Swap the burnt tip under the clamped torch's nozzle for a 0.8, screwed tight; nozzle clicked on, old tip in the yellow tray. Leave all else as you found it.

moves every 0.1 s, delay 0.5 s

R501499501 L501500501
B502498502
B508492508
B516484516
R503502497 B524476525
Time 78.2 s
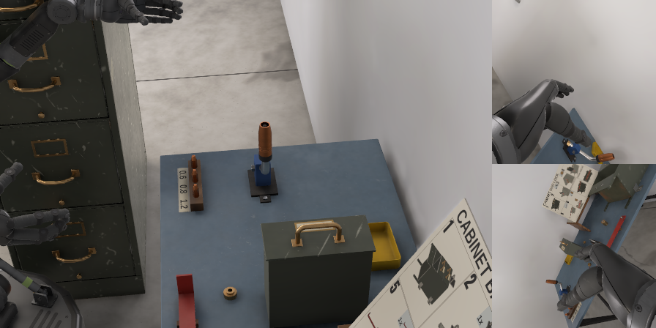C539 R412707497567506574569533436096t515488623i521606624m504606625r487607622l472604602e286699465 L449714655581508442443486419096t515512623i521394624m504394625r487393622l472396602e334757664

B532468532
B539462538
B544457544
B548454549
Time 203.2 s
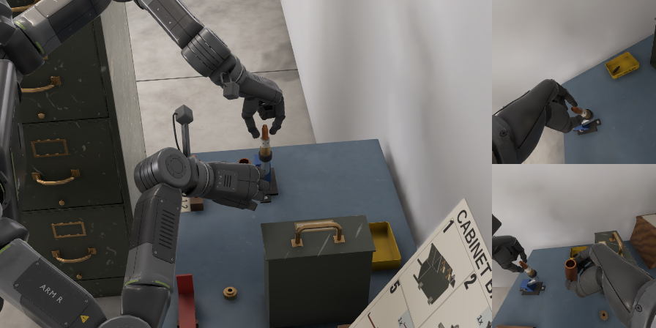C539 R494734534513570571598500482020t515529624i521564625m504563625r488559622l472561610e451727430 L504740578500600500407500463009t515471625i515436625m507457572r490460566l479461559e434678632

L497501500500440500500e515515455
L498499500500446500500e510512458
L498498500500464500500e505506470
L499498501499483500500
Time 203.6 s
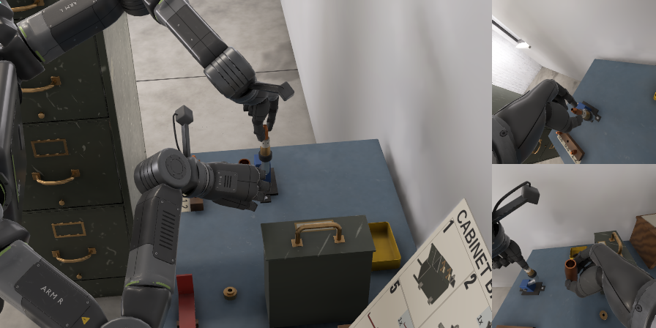C539 R494734533513570571598500482020t515529624i521564625m504563625r488559622l472561610e452727430 L505740577501600500465500406009t515471625i515436625m506457574r490460566l479461559e444677612

hold
hold
hold
L499499501500502500500t500495500i500504500
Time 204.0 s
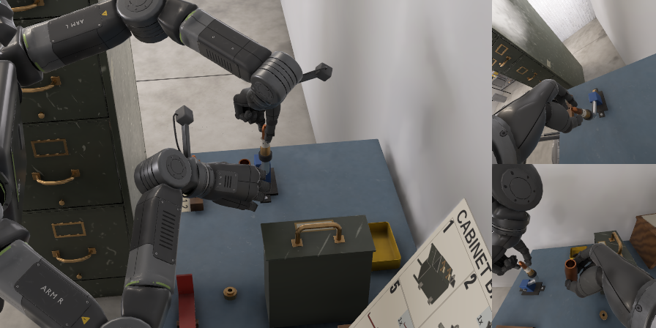C539 R494734533513570571598500482020t515529624i521564625m504563625r488559622l472561610e451727430 L504740577500600500543500410010t515471625i515436625m506456574r490460566l479461559e449682595

L499499500500503500500t500494500i500505500
L499499501500505500500t500494500i500505500
L499499501500507499500t500495500i500505500
L499499501500512499500t500495500i500501500
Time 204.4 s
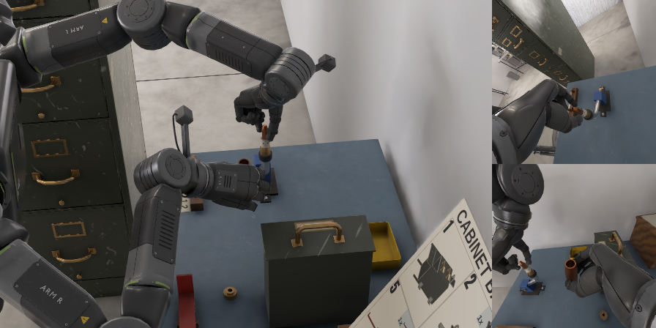C539 R494734534513570571598500482020t515529624i521564625m504563625r488559622l472561610e451727430 L504740577500600500556500417010t515471625i515436625m506456574r490460566l479461559e450682591

L498499501500519500500t501495498i501505498m500500499
L499499501500532500500t501491496i502510496m500500497r500500498l500500498
L499499501500544500500t501487495i502514495r500500497l501500497
L499498501500554500500m500500497
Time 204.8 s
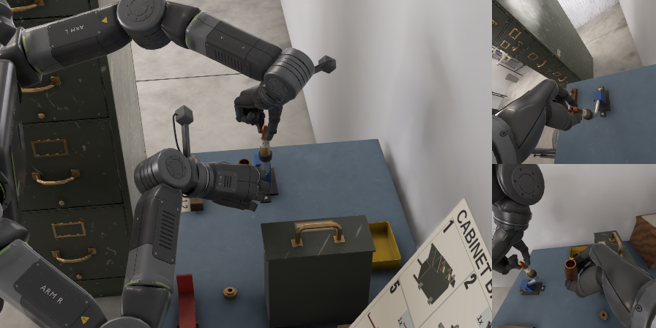C539 R494734533513570571598500482020t515529624i521564625m504563625r488559622l472561610e451727430 L504740577500600500553500415003t515466625i516440626m506456575r490460566l479461559e450682592

L499498501500560500500m500500497r500500497l501499497
L499498501500563500500m500500497r500500497
L499498501500564500500i502512496m500500497l500500498e475489550
L498499500500563500500m500500497r500500497l500500498
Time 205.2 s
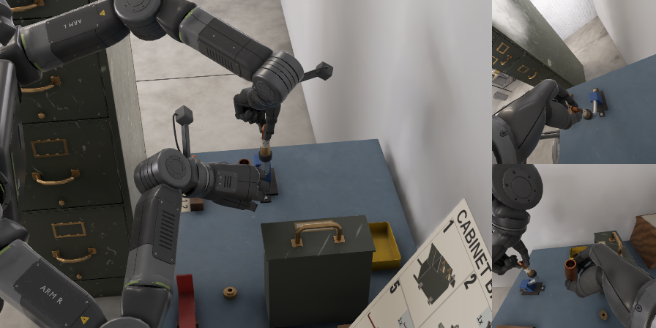C539 R494734533513570571598500482020t515529624i521564625m504563625r488559622l472561610e451727430 L504740577500600500531500405001t515464624i516441625m506456574r490460566l478461559e448678596

L498499500500562500500
L498499500499562500500t502487496m500500497r500499497l500499498e474514551
L498499500499560500500
L499498500500554499500t502488496m500500497r500499498l500499498e480518535
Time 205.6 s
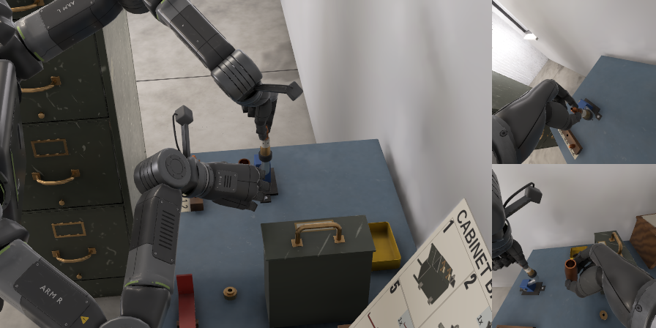C539 R494734533513570571598500482020t515529624i521564625m504563625r488559622l472561610e451727430 L504740577500600500456500410000t514464624i516442625m506456570r490460562l479460555e442672612

L499499500500548499500
L499499500500544500500m500500497r500499499l500499499
L499499499499543501500
L499499499500544500500e504536509
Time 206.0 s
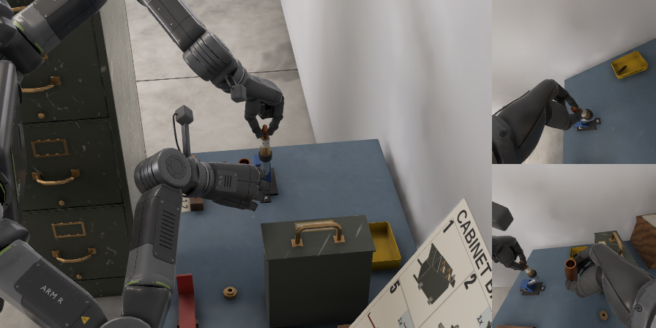C539 R494734534513570571598500482020t515529624i521564625m504563625r488559622l472561610e452727430 L504740577500600500404500472000t515464624i516442625m506455567r490460559l479460553e432673631

L498499499500545500500t498488496r499499499
L498499499500548500500
L498499498500550500500
L499499500500554500500
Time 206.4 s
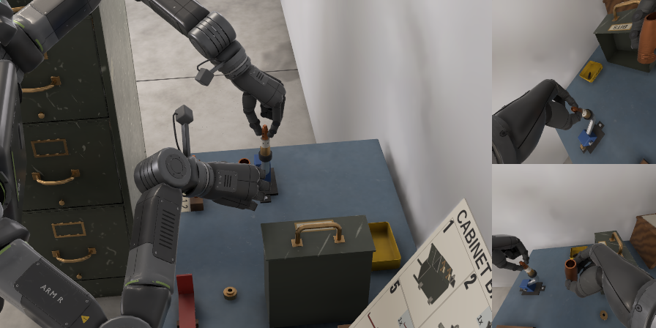C539 R494734534513570571598500482020t515529624i521564625m504563625r488559622l472561610e451727430 L504740578501600501407500538000t517464624i516441626m506455564r490459557l478459551e427680642

L500499500501558500500
L500499500501560500500t495489496i502513495r500499500
L499499500501556500500
L499499500500541500500
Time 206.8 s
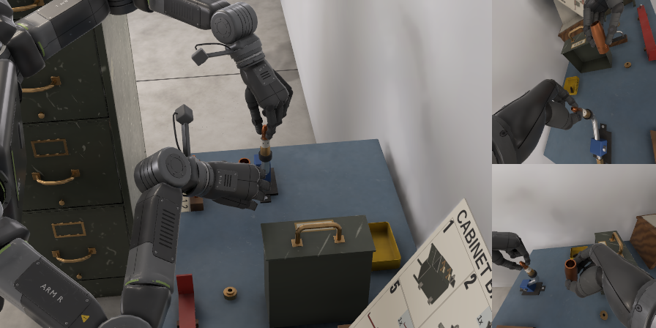C539 R494734534513570571598500482020t515529624i521564625m504563625r488559622l472561610e451727430 L504740577500600500444500583000t518464624i516441626m506455563r490458556l478458551e430693644

hold
L500499500501507500500
Lt492490496
hold
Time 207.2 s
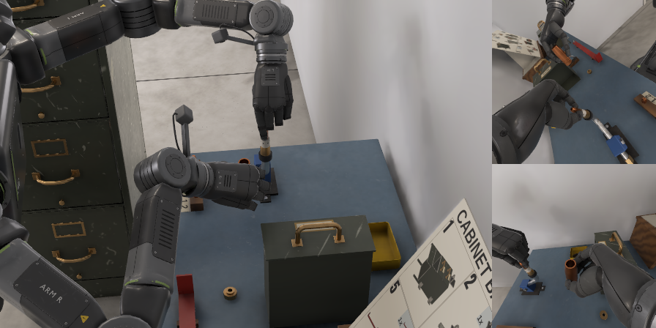C539 R494734534513570571598500482020t515529624i521564625m504563625r488559622l472561610e451727430 L504740577500600500514500599000t520463624i516442626m506455562r490457556l478458551e441700630

L499499500500500500500
hold
hold
hold
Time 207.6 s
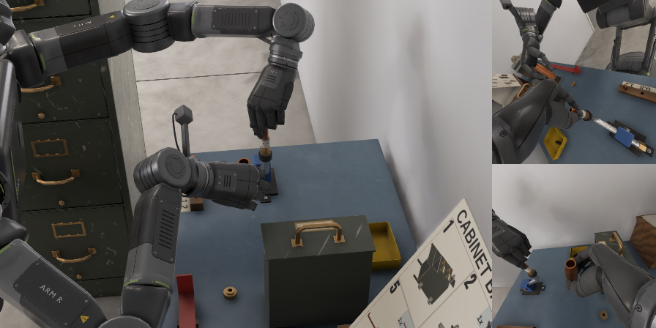C539 R494734534513570571598500482020t515529624i521564625m504563625r488559622l472561610e451727431 L504740577500600499549501587000t520462624i516444625m506455562r490457556l478458551e447700619

L501499498502496499500t494493497i502509497
L502498498502491499500t498497499i501503499
L502498498502485499500t500501500i500499500
L502499499501479499500i499498500
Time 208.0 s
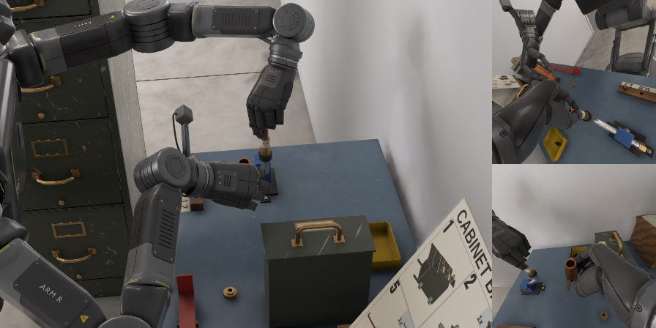C539 R494734534513570571598500482020t515529624i521564625m504563625r488559622l472561610e451727430 L503740578499600498549502587000t518462624i516444625m506455562r490457556l478458551e447701619

L502499500501466499500t499501500i499498500
L501499501501453500500t498502500i499498500e472497544
L499499501501446500500t497505500i499495500m500500501r500501501l500500501
L498499500500445500500t496507500i500493500m500501505r500502503l501502503
L498499499499447499500t496506500i499493500m500503506r500503504l501503504e473483529
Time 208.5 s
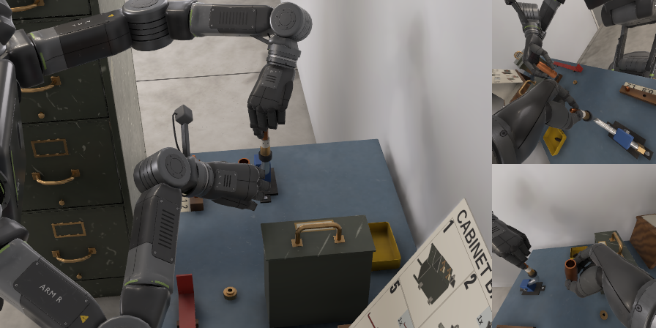C539 R494734534513570571598500482020t515529624i521564625m504563625r488559622l472561610e451727430 L504740577500600499541501591000t520463624i517444625m506455562r490457556l478458551e446701622

L499498499499449499500i500497500m500501507r500501506l501503504e478473519
L499498500499452499500m500500504r500501505l500501505
L499499500500453500500m500500503r500501503
L499499499500453500500m500500502r500500502l500499503
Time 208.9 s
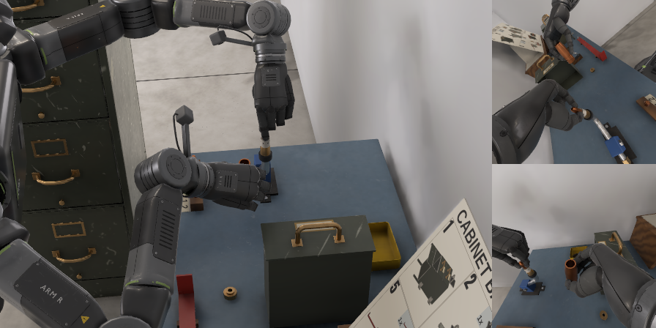C539 R494734534513570571598500482020t515529624i521564625m504563625r488559622l472561610e451727430 L505740577500600501488499599004t519467624i516440625m506455563r490457556l478458551e437700636

Re500500499 L499499499500453500500m500500502r500500502e506489491
L499498499498455499500m500500502
L500498501493464500500
L500498503487476500500m500499502r500500501
